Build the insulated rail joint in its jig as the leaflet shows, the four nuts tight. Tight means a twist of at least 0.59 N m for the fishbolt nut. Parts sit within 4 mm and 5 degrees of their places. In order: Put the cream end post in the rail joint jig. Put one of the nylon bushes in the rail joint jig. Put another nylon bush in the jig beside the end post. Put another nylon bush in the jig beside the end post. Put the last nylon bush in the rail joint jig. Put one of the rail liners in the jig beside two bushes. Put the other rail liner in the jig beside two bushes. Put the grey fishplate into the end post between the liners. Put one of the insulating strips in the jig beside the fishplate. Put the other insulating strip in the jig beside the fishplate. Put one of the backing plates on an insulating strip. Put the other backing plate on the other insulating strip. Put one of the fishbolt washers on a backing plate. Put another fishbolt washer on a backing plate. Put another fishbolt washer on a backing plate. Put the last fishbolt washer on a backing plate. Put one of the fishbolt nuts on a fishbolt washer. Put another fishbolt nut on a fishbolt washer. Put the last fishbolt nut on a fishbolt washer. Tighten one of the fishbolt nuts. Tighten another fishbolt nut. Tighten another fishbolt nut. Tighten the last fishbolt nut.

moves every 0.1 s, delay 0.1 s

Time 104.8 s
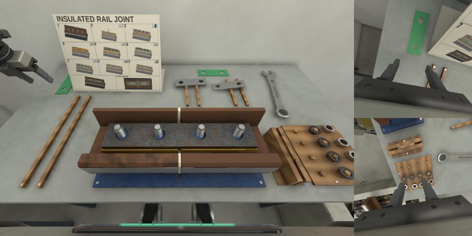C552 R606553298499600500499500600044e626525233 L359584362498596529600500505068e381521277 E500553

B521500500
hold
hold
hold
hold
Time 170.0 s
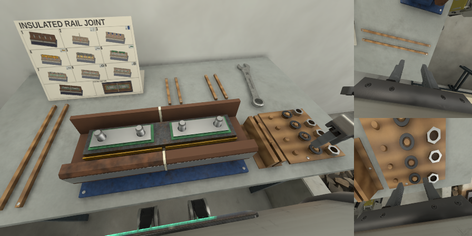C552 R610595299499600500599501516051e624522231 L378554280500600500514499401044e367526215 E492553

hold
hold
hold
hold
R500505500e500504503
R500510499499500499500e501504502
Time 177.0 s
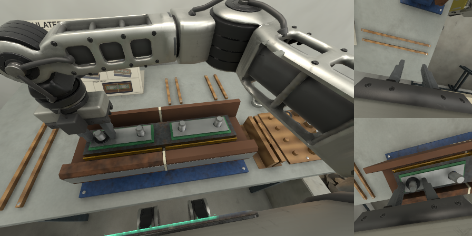C552 R447576293500600500599500515046e518522309 L378554280500600500514499401044e367527215 E492553

R500492500
R501481500
R505469500
R512463502
R528473504
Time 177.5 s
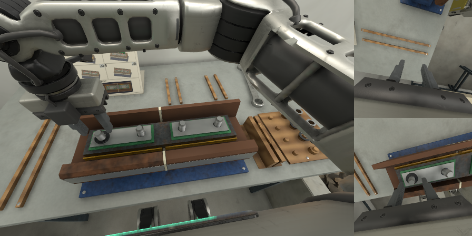C552 R449566293500600500599500515046e519518309 L378554280500600500514499401044e367527215 E492553

R544488505500500500505
R553498506
R554501505
R554503505
R554503506
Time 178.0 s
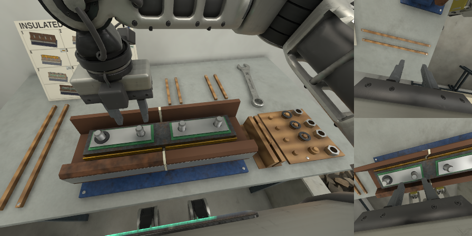C552 R474561297499600500599501515046e540515315 L378554280500600500514499401044e367527215 E492553

R555503506
R555503506
R554503505
R554502505
R554502506
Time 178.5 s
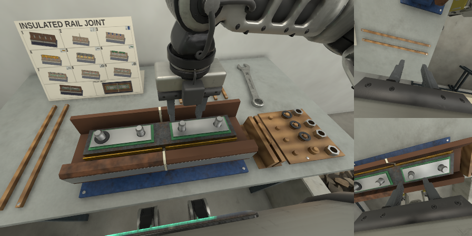C552 R504562300499600500599501515051e571518314 L378554280500600500514499401044e367527215 E492553

R554502506
R554502506
R553502506
R553503506
R554503506
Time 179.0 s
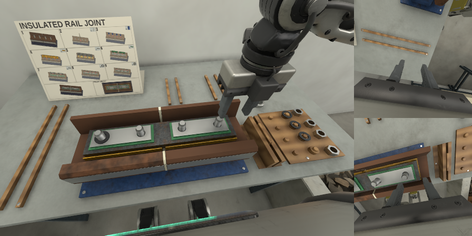C552 R533563303499600500599501515051e601522297 L378554280500600500514499401044e367527215 E492553

R554504506
R553506505
R552511505
R551516506
R549521505
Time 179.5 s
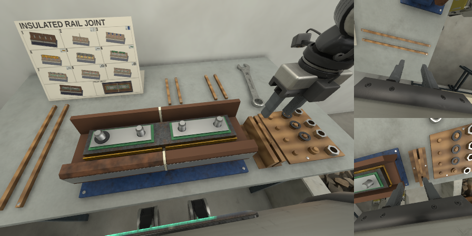C552 R562567307499600500599501515051e620525269 L378554280500600500514500401044e367527215 E492553

R547525505
R546528505
R546529504
R545528504
R545528504e502501483
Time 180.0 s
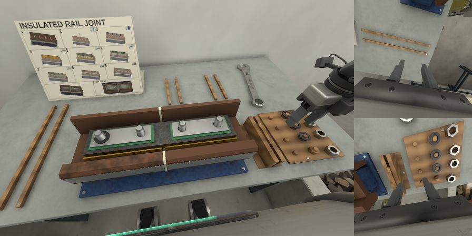C552 R588582309500600500599500515051e625524249 L378554280500600500514500401044e367527215 E492553

R542527504
R538524504
R528518502
R518511502
R509505501
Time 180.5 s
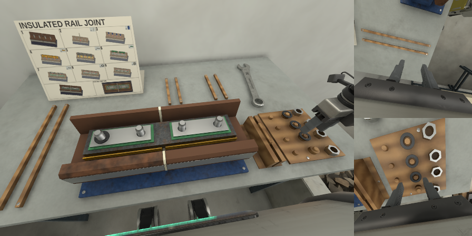C552 R608594311500600500599500515051e625524243 L378554280500600500514500401044e367527215 E492553

hold
hold
hold
hold
R499505500
R499510500
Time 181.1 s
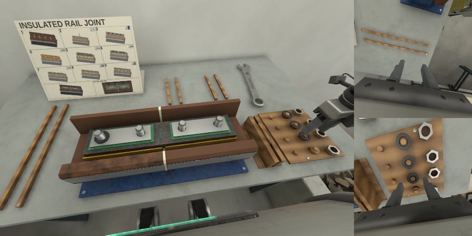C552 R609595311500600500599500515051e625524243 L378554280500600500514499401044e367527215 E492553

R500515500
R500517499
R499514500
R499510500
R500506500
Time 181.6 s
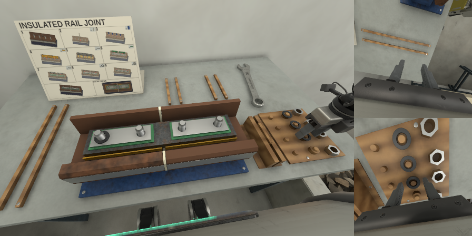C552 R609603311500600500599500515051e625524245 L378554280500600500514499401044e367527215 E492553

hold
hold
R500500500500500500460
R500500500500500500460
R500500500500500500460
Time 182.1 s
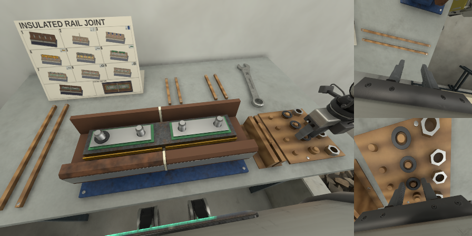C552 R609604311500600500599500515036e625524245 L378554280500600500514499401044e367527215 E492553

R500500500500500500490
R500500500500500500490
R500500500500500500490
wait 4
R500492500
R499483500
R493472499
R484464498
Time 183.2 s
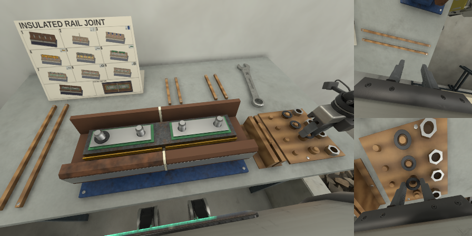C552 R608599311500600500599500515036e625524244 L378554280500600500514499401044e367526215 E492553

R471465497
R460471497
R455475497
R454475496
R454475495
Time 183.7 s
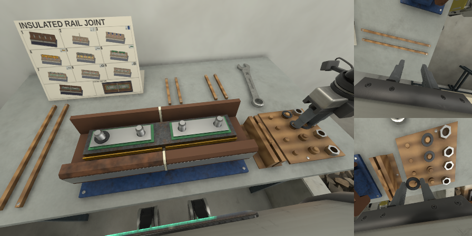C552 R589582309500600500599500515036e625524246 L378554280500600499514499401044e367526215 E492553

R454476496
R454477496
R453477496
R452480496e486499545 Le500501500
R451485495
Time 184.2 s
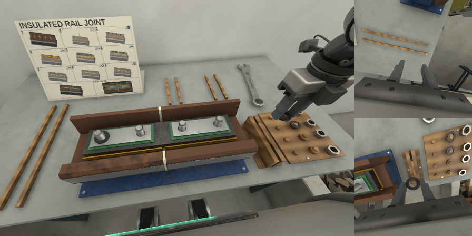C552 R564568307500600500599500515036e622526263 L378554280500600499514499401044e367527215 E492553

R450490495
R449494495
R447497495
R447499495e459495547
R448500495e456493542
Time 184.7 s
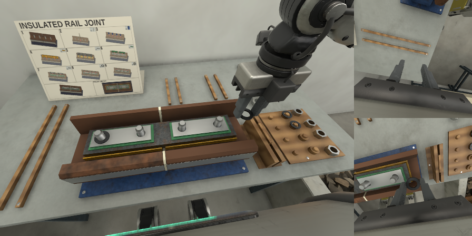C552 R536564304500600500599500515036e608525291 L378554280500600499514499401044e367527215 E492553

R448500495
R448501495
R448500495
R448500494
R448500494
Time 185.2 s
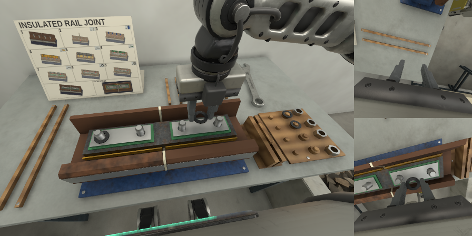C552 R507564301500600500599500515036e580521311 L378554280500600500514500401044e367527215 E492553

R448501495
R448502495
R451503495
R457503496
R469503497
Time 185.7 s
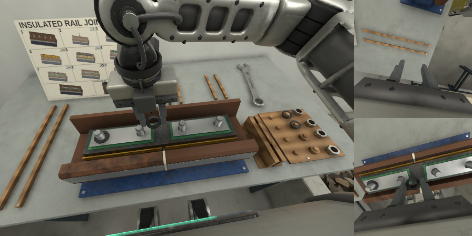C552 R479565298501600500599499515036e551520317 L378554280500600500514499401044e367527215 E492553

R480502498
R491501499
hold
hold
hold
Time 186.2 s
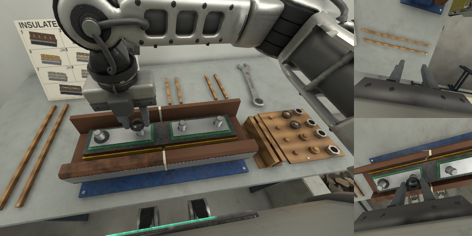C552 R472566297500600500599500515036e541520316 L378554280500600500514499401044e367527215 E492553

hold
R500505501
R500510501
R500514501
R501516500
R501515500
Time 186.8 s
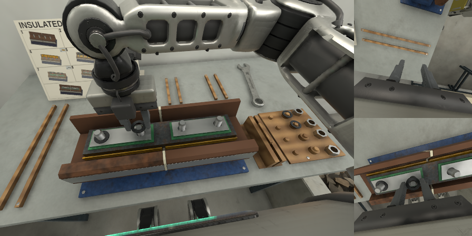C552 R472570297500600500599500515036e541522316 L378554280500600500514499401044e367527215 E492553

R500512500
R499507500
R500502500500500499510
hold
R500500500500500500500
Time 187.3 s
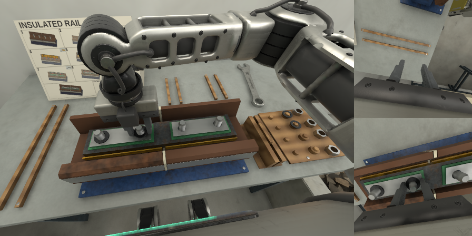C552 R472575297500600500599500515044e541524316 L378554280500600500514499401044e367527215 E492553

hold
hold
hold
R500492500
R501482500
R504470501
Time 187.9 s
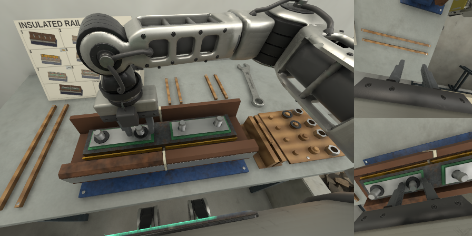C552 R472574297501600500599500515046e541524316 L378554280500600500514499401044e367527215 E492553

R511464502
R528473505
R544488508500500500505
R552498510
R553502510
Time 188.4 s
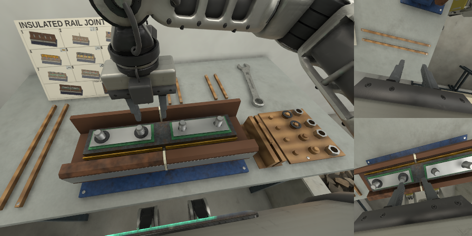C552 R484560299500600500599500515051e553517316 L378554280500600500514499401044e367527215 E492553

R553503509
R553503509
R553503510
R552503510
R552503510
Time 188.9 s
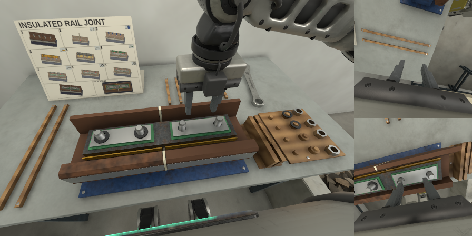C552 R513562305500600500599500515051e584521309 L378554280500600500514500401044e367527215 E492553

R552503510
R553502510
R553503510
R552505510
R552508510
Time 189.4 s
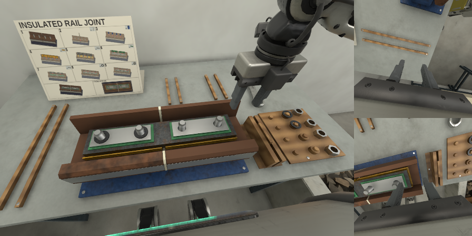C552 R542563311500600500599500515051e609525289 L378554280500600500514500401044e367527215 E492553

R551512510
R549517509
R547522509
R546526509
R545527509
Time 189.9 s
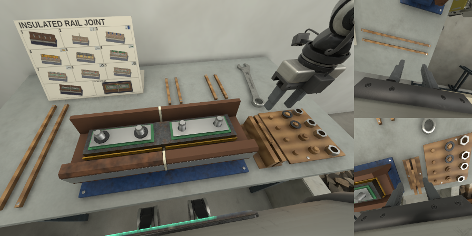C552 R569571316500600500599500515051e621527267 L378554280500600500514500401044e367527215 E492553

R545528509
R545528508
R544528508
R542526508
R538523507
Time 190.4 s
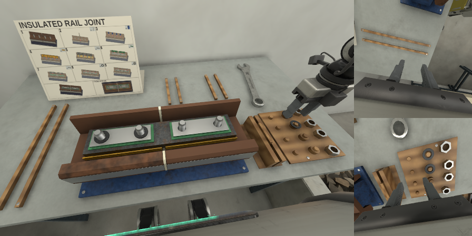C552 R594587321500600500599500515051e624526256 L378554280500600500514500401044e367527215 E492553

R528517505
R517511504
R508505502
hold
hold
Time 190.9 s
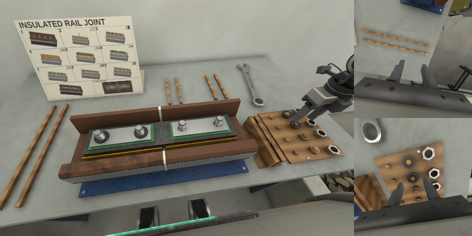C552 R607595323500600500599500515051e624526255 L378554280500600500514500401044e367527215 E492553

hold
R499505500
R499510500
R499515500
R500517500
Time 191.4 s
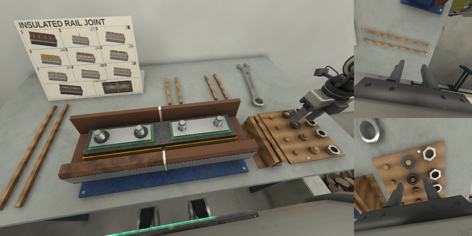C552 R607598323500600500599500515051e624526255 L378554280500600500514499401044e367527215 E492553

R500514500
R500510500
R499505501
R500502500
hold
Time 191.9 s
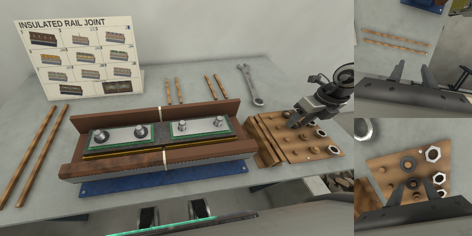C552 R607603324500600500599500515051e624527257 L378554280500600500514499401044e367527215 E492553

hold
R500500500500500501460
R500500500500500501460
R500500500500500500460
R500500500500500500490
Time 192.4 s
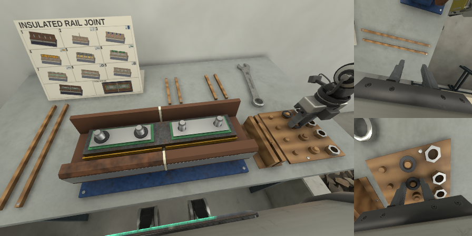C552 R607604323500600500599500515036e624527257 L378554280500600500514499401044e367527215 E492553

R500500500500500500490
R500500500500500500490
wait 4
R500491500
R498481500
R491470499
R481463496
R468464493
